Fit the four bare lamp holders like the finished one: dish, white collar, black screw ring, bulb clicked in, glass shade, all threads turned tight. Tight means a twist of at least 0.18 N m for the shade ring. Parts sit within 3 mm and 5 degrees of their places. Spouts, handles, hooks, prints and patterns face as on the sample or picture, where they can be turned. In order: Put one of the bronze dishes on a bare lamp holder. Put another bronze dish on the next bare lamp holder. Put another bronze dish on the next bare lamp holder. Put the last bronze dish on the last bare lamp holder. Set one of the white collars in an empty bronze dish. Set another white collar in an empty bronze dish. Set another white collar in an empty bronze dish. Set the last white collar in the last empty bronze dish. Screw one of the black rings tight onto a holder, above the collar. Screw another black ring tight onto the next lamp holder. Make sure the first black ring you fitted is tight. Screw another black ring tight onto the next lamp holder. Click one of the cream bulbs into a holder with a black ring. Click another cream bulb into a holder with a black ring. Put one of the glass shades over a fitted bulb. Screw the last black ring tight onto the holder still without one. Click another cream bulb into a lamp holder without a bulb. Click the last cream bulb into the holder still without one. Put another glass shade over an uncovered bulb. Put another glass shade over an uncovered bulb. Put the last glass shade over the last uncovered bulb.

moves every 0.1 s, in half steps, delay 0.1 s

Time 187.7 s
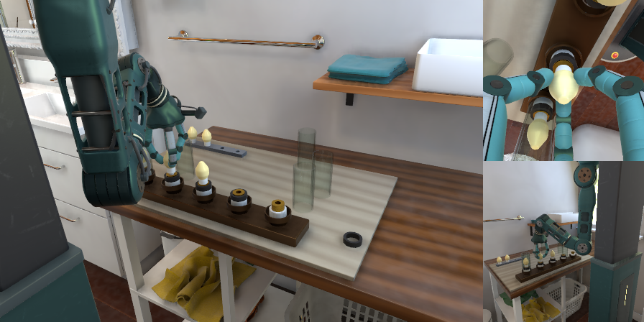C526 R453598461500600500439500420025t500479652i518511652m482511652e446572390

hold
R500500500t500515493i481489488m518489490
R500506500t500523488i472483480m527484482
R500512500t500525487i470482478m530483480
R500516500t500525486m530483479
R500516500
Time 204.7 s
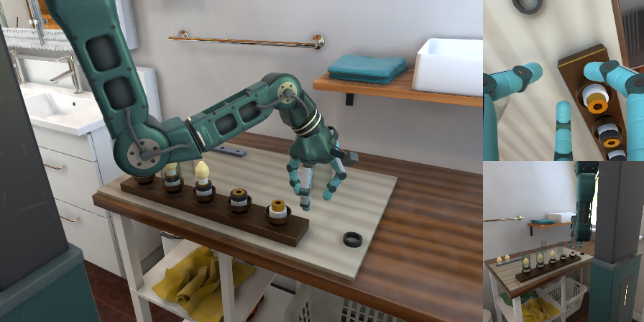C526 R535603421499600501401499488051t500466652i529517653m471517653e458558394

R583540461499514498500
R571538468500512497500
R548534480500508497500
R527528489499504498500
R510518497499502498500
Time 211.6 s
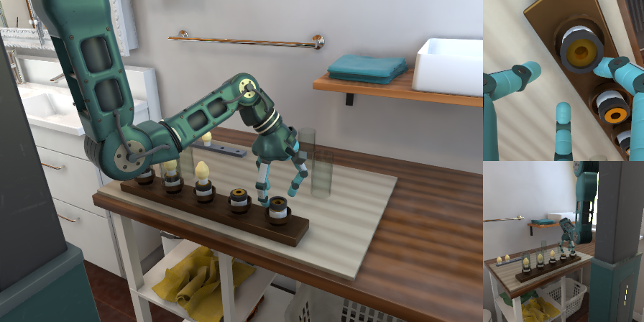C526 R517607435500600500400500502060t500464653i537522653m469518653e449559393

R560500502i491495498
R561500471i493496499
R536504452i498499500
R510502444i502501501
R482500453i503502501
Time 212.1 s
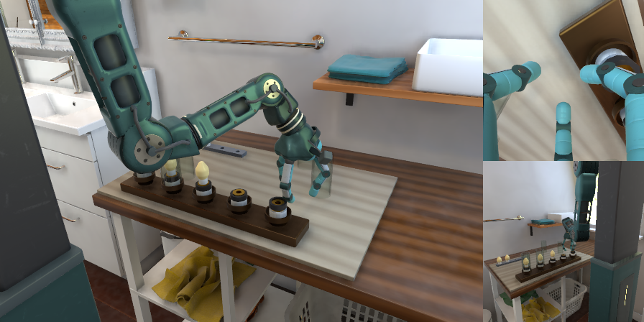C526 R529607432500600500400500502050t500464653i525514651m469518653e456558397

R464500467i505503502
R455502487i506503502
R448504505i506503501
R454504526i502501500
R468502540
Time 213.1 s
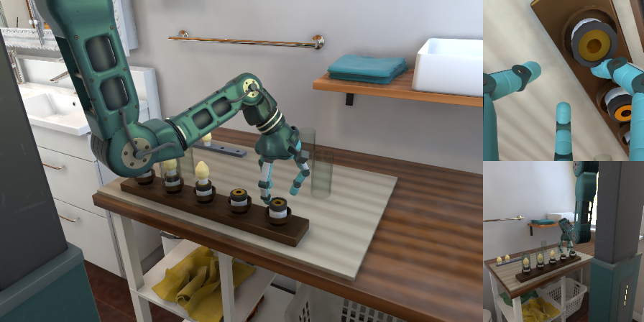C526 R519608438500600500400500503057t500464653i534520653m469518653e451559394

R555500470
R535502453
R508502445i503502502
R483502452i504503502
R465502464i506503502
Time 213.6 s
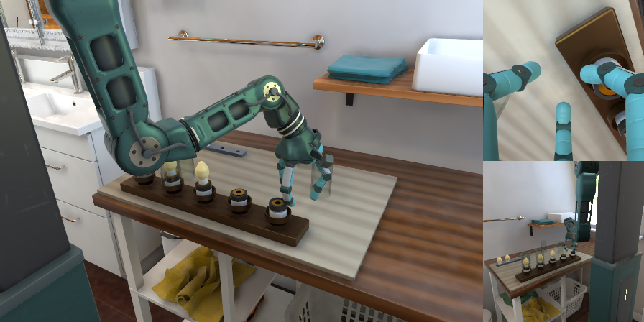C526 R528608429500600500400500502051t500464653i526515651m469518653e455559396

R453502486i507504502
R446504506
R455502527i503501501
R468502537
R484500528i498499500
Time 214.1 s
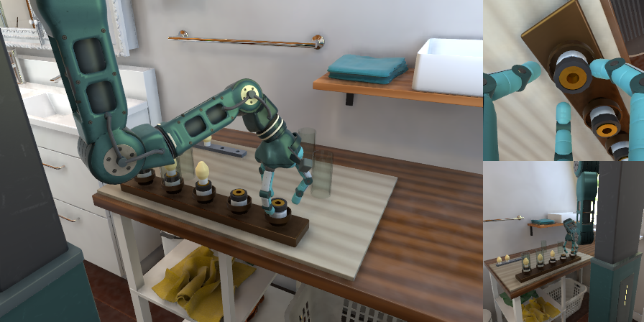C526 R517608428501600500400501502058t500464653i535520654m469518653e447559390

Ri496498499
hold
Ri496498499
R504498502i496498499
R509500521
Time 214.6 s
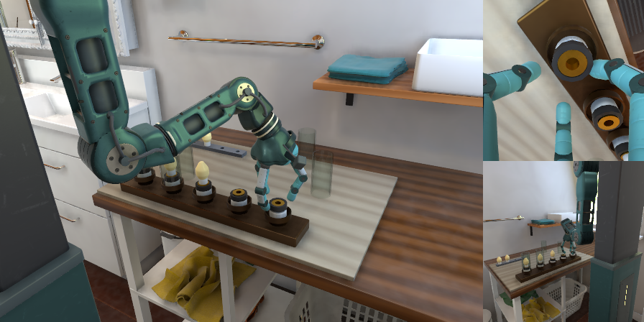C526 R516608431500600500400500502057t500464653i533519653m469518653e447559390

R517500538i496498499
R535498539i494496498
R551498524i492495498
R562498498
R554502471i497498499
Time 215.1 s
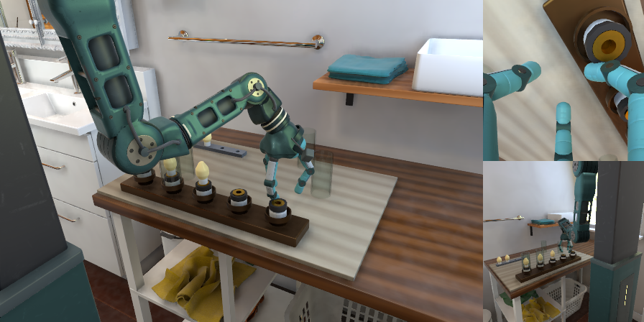C526 R523608438501600500400501503053t500464653i528516651m469518653e454559396

R530504454i501500500
R505502448i502501501
R479500456i503502502
R463500468i505503502
R455502487i505503502
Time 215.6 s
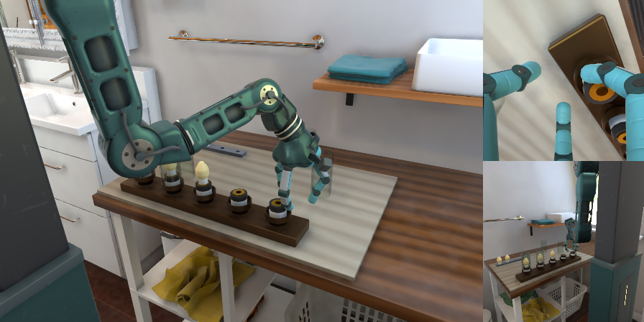C526 R527608427501600500400501502051t500464653i526515651m469518653e453559394

R446504506i506504501
R454502528
R465502537
R483500531
Ri497498499
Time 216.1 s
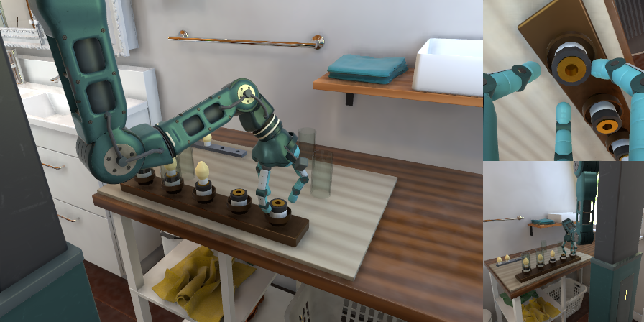C526 R516608430501600500400501502058t500464653i535520653m469518653e447559390

R503500500i497498499
Ri496498499
R501500502
R507500519i496498500
R515500536
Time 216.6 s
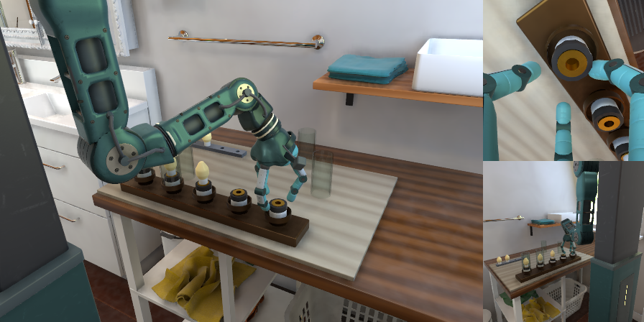C526 R516609431500600500400500502056t500464653i533519653m469518653e447559391

R532500538i494497499
R546500527i493496498
R556498504i492496498
R554502478
R537502459
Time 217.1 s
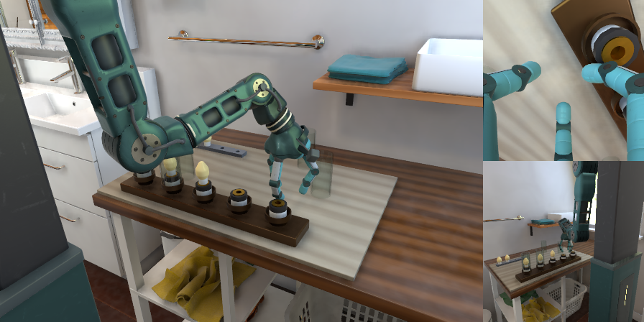C526 R525608437501600500400501503051t500464653i526515651m469518653e455559397

R513502452i503501501
R490500455i504502502
R476498463t500503500i502501502m502499500
R479492473t500504499i499499500m505497498
R487486483498498501500t500509497i493496497m512493496
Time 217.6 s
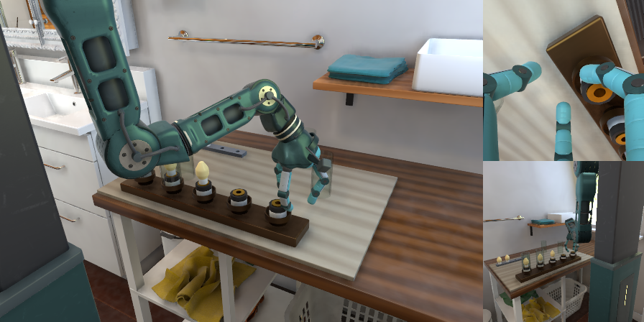C526 R527608427501600500400501502050t500465653i525514651m469518653e453559394

R487478490498484501500t500501500i505503501m501500500
R482476496500468500500i507504502
R473484498500462500500i507504502
R469496496500464500500
R472510496500474500500
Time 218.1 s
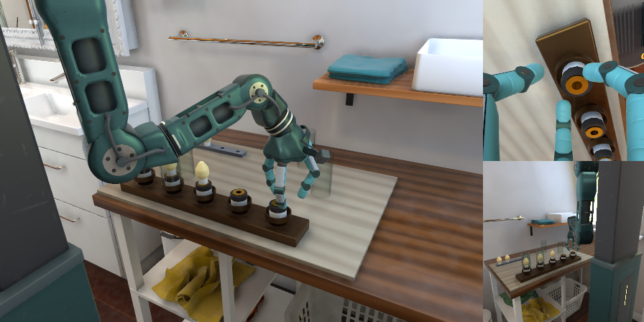C526 R521604424500600500402500480048t500468652i528516652m472516652e448559391

R480520497500488500500
R489524499
R496522498t500503500i498499500m502499500
R500514500t500505500i496498500m504498500
Rt500505500
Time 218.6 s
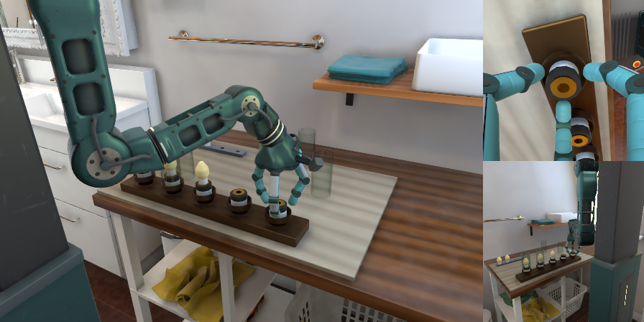C526 R518608424501600500404500471048t500468652i528516652m472516652e443559388

R500502500t500505500i496498500m504498500
Rt500505500i496498500m504498500
Rt500505500i496498500m504498500
R500500500500504500500t500500499i496498500m500500499
R500500500500532500500t500504499i497498499m504498499
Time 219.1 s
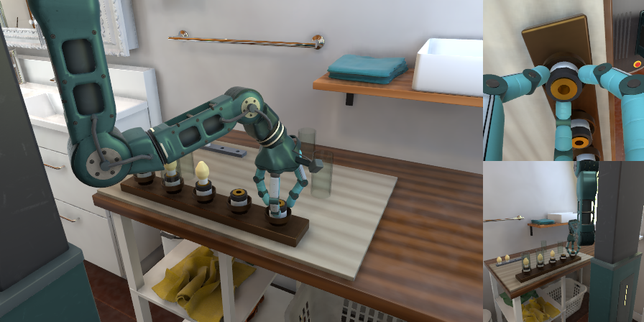C526 R518609424501600500404501472036t500475653i523513653m476514653e443559388

R500500500501562502500t500510496i490494495m512493495
R500500500500576500500t500513496i487493494m515491494
R500500500500580500500t500513495i486492494m515491493
R500500500500582500500t500514494i485491493m517490492
R498500501500582500500t500515494i483490492m519489491
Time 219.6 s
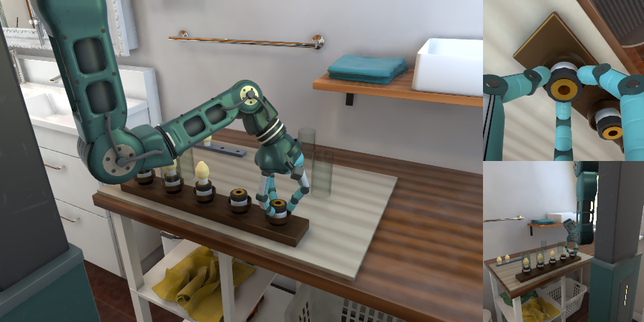C526 R518609423500600500404500529034t500476652i522513652m477513652e446559390

R500500503500580500500t500515494i482489491m520488490
R500500503500580500500
R500498500500582500500m518489491
R500498500500578500500
R501500502500552500500
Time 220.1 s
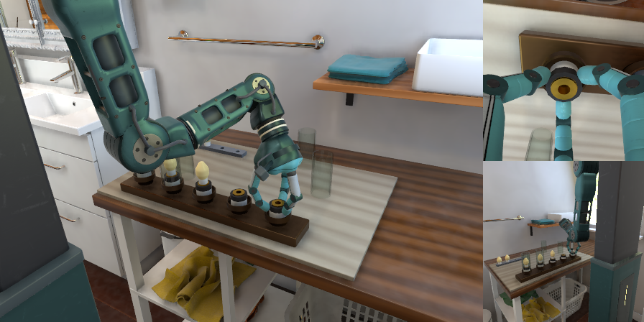C526 R518609423501600500447501585034t500476652i522513652m478513652e455559397

hold
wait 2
Rt500508497i490494496m509494496
Rt500501500i499500500m501500500
Rt500499500i501500500m499500500
R498500501t500499500i501501500m498501500
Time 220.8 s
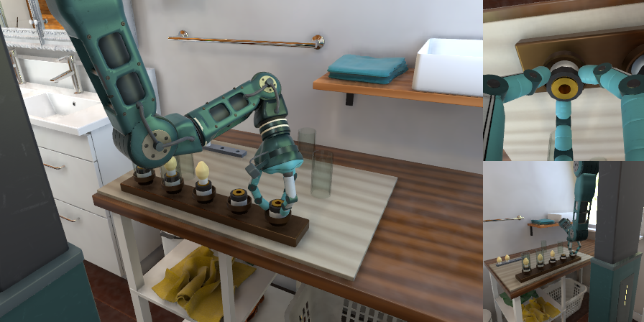C526 R518609424501600500460501592035t500475653i524514653m478513652e459558400

Rt500498500i501501500m498501500
Rt500498500i502501500m498501500
R500500500t500495499i503502500m497502500
Ri502501500
hold
Rt500499500
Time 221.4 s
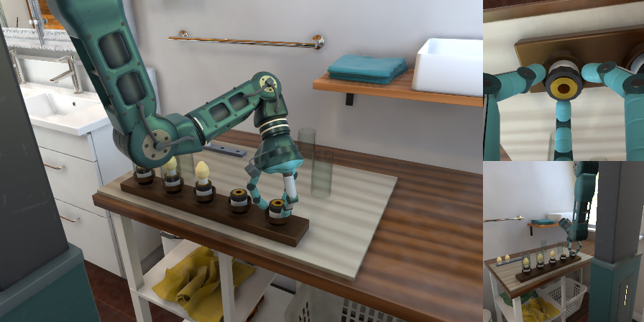C526 R518609424501600500461500592045t500469652i527516653m474515652e459558400

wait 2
R498484501
R498470504500496500500
R496468511500488500500
R490476520500478500500t500502500i499499500m501500500
R488480530500470500500t500503499i495497498m504497498
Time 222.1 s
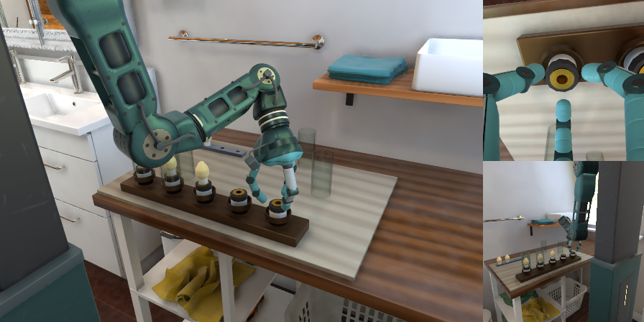C526 R517604425501600500458500591046t500468652i527516653m473515652e459558400

R487482535500464500500t500501500i499499500m501500500
R484482538500462500500
R484484538500462500500
R485486539500464500500
R485488542501464502500
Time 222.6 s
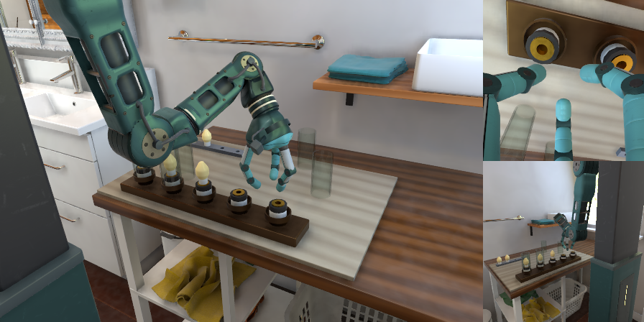C526 R514600433501600500434501575042t500470652i525514652m475515652e456558401

R483488543501464502500
R481488545500462500500
R480488546500462500500
R478488550500464500500
R478490553500464500500
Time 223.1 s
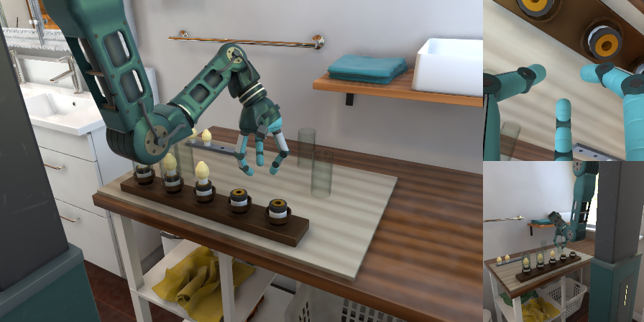C526 R509596446501600500411501545043t500470652i525515653m475515652e455558403

R476490557500462500500
R474490561501462502500
R472490565501464502500
R470492569500464500500
R468490573500462500500
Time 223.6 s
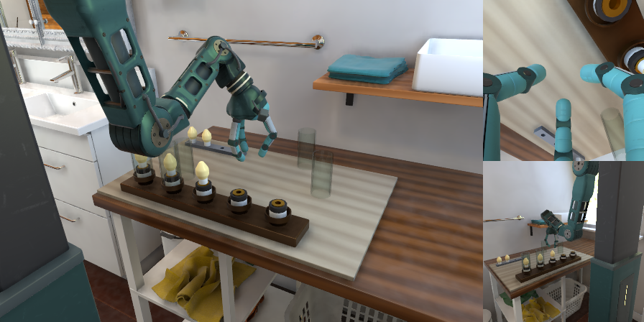C526 R502593461500600499401500512043t500470652i525515653m475515652e455557408

R468492573501462502500
R468492573503464500500
R469490572503464500500
R469490572500462500500
R471490570500462500500
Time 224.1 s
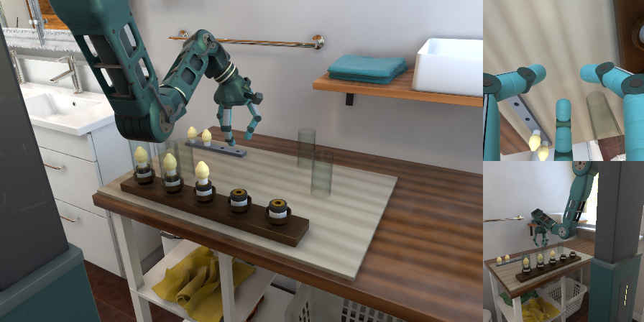C526 R494591479501600500402501481043t500470652i525515653m475515652e455554418

R471490568501464502500
R470490566501464502500
R472490565500464500500
R472490565502462499500
R472490565503462500500
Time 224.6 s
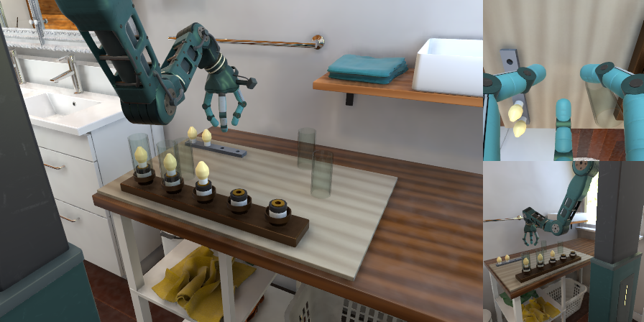C526 R485588499501600499416500446043t500470652i525515653m475515652e455549428

R472490565501462502500
R473490566500464500500
R471490568500464500500
R468490570501464502500
R468488576501464502500
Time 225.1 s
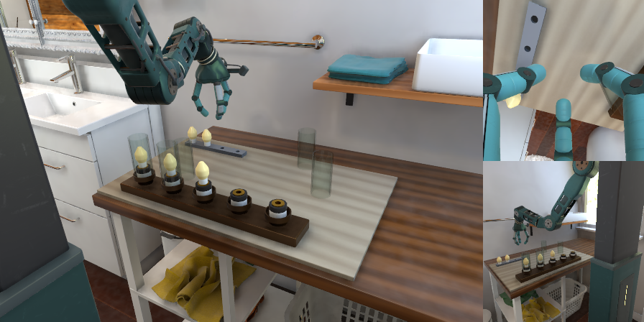C526 R478586517501600499439500420043t500470652i525515653m475515652e455542440

R466488580503464500500
R466488577503470500500
R471490568500478500500
R478492550500488500500
R484496532503494500500
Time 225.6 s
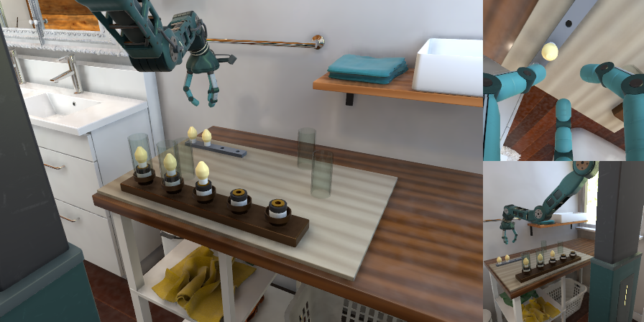C526 R470583535501600500463500407043t500470652i525515653m475515652e454528455

R494498515
hold
R502500499500500500500
hold
hold
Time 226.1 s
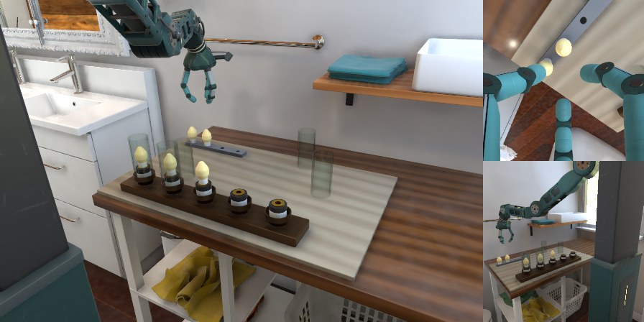C526 R467582541500600500467500406043t500470652i525515653m475515652e454524459

R500502500
R500510500e500510500
R500524500e500524500
R500538500e500538500
R500550500e500544500
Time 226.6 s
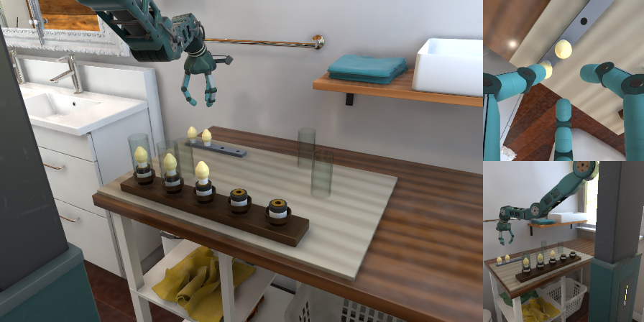C526 R467586541500600500467500406043t500470652i525515653m475515652e454526459

R500556500e500544500
R500548500e500542500
R500538500e500542500
R500538500e500542500
R500542500e500542500
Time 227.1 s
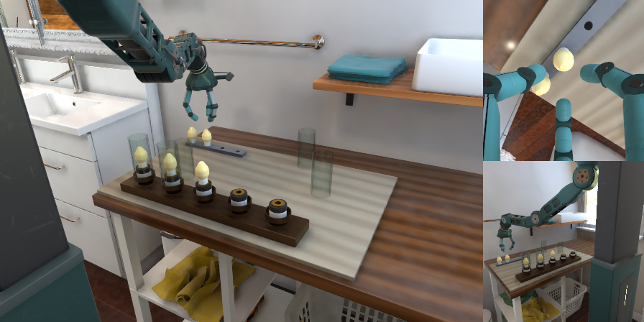C526 R467599541501600500467500406043t500470652i525515653m475515652e454537459

R500536500e500544500
R500520500e500536500
hold
hold
hold
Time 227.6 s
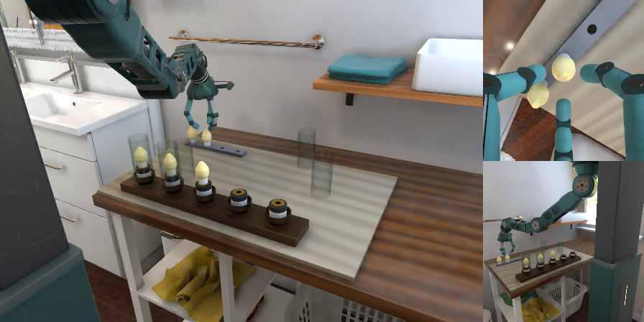C526 R467605541500600500467500406043t500470652i525515653m475515652e454547459

hold
hold
R500518500
R502534499t500502500i497498500m502499500
R502540499i497499499
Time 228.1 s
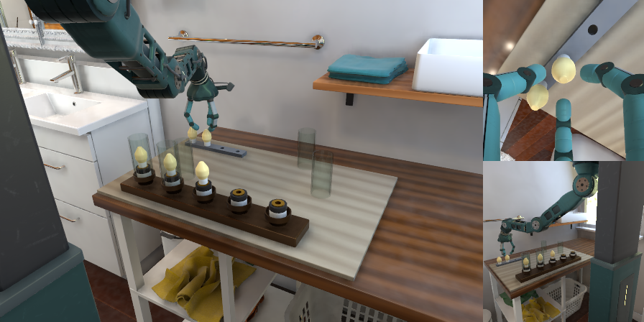C526 R467606541500600500467500406043t500470652i525515653m475515652e454546459

R502538499t500505499i493496498m507496498
R500528500t500504500i496498500m503498500
R500516500t500504500m503498500
R500506500t500503501i498499501m502499501
R500502500t500504500i496498500m503498500
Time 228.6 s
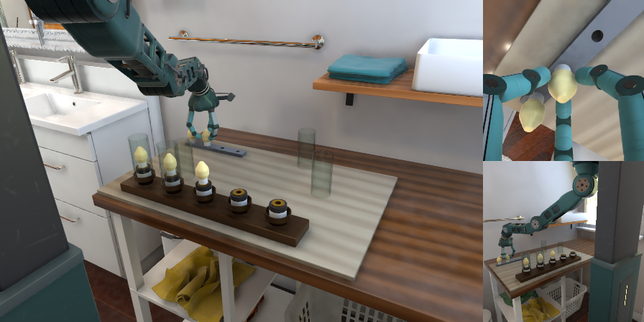C526 R467614541500600500467500406032t500475652i520512652m479512652e454545460

Rt500505500i496498500m504498500
Rt500501499i498499499m501499499
Rt500506497i492496496m507496496
R500498500t500511495i486492492m514492493
R500494500t500513494i484491491m516491492
R500488500
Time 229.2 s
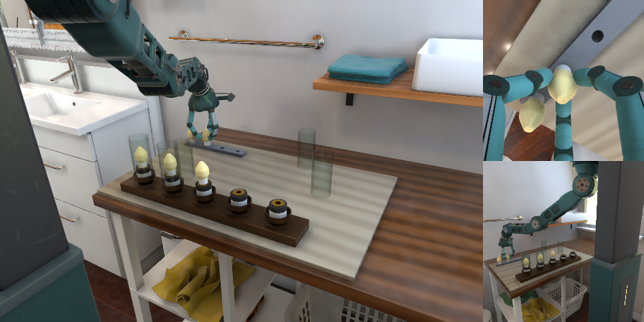C526 R467614541500600500467500406026t500478652i518510652m481511652e454545460

R500482500
R500478497t500512495
R502476496
R504480489500502500500
R508482481500504500500
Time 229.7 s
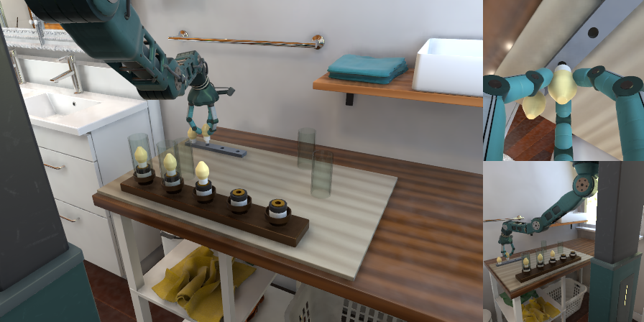C526 R468609540500600500467500406025t500478652i517510652m482511651e454547458

R512486476500506500500
R512488473498506501500
R514488466498506501500
R517484459500506500500
R522484447500510500500
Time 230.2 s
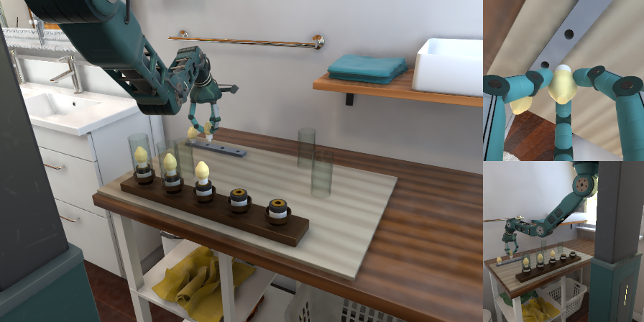C526 R471605533500600500462500407025t500478652i517510652m482511651e455554452

R528482435499512498500
R534480420499516498500
R539480409498518501500
R542480404498520501500
R543480401498522501500
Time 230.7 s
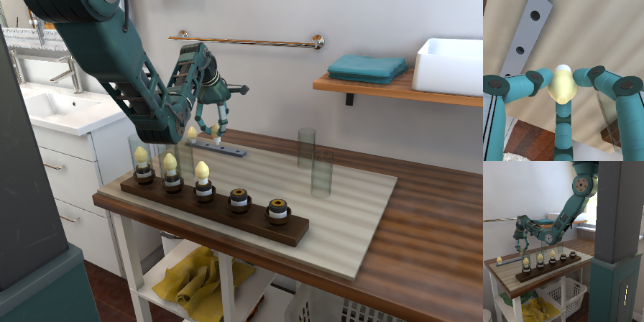C526 R479600513500600501450501413025t500478652i517510652m482511651e456566439

R543482401497522500500
R543484401497524500500
R543484401500524500500
R543486401500526500500
R544488400497526500500
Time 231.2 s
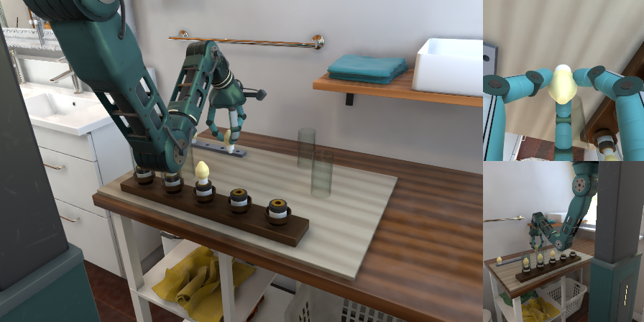C526 R491595486500600501433501426025t500478652i517510652m482511651e458574423

R544488400497528500500
R544490400497530500500
R544490403498530501500
R543490401498532501500
R543492401499534498500
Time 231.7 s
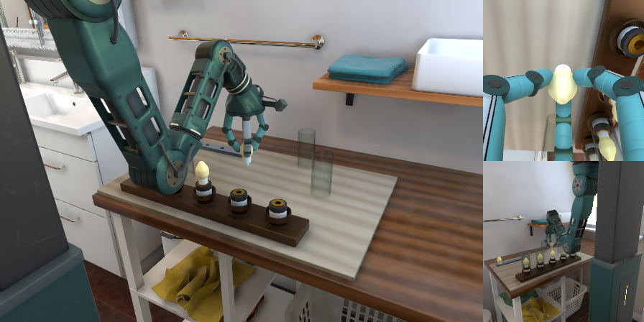C526 R502592460500600501416500446025t500478652i517510652m482511651e459578410

R543492401499536498500
R544494403497536500500
R542496407498536501500
R538498412500536500500
R531504426499530498500
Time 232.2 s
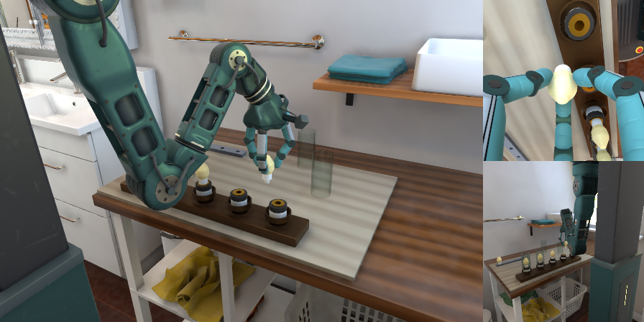C526 R513591434500600501403500477025t500478652i517510652m482511651e460580401

R524512443497524500500
R514518469497514500500
R506522488
R500516497
hold
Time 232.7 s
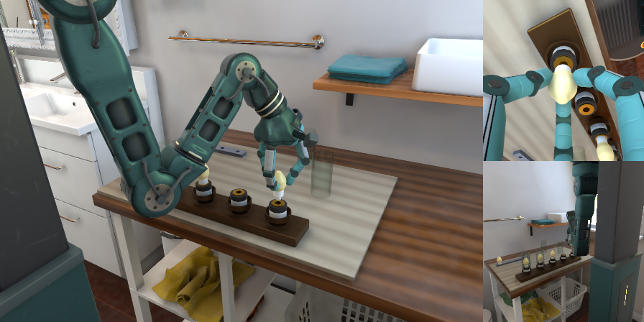C526 R518595423500600500400500492025t500478652i517510652m482511651e458581397

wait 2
R498502501
R498504501
R498506501
R500506500
R500508500
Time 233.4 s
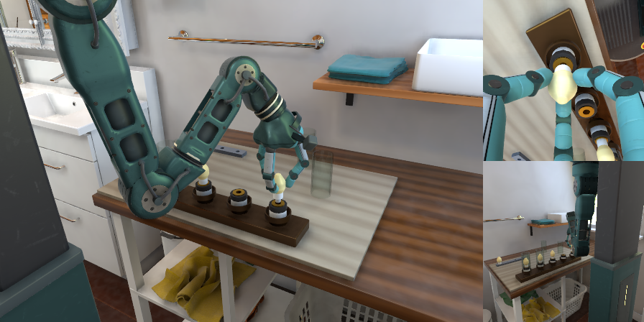C526 R517596424500600500400500492025t500478652i517510652m482511651e457581396

R500510500
R500508500
hold
hold
hold
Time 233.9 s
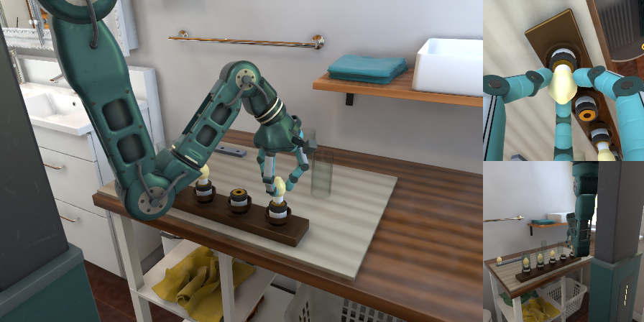C526 R517598424500600500400500492025t500478652i517510652m482511651e456581396

R500506500t500519491i477487486m523486486
R500512500t500525487i471483480m529482480
R500516500i470483479m530482479
R500516500t500525486m529482479
R500520500
R500524500m529482480
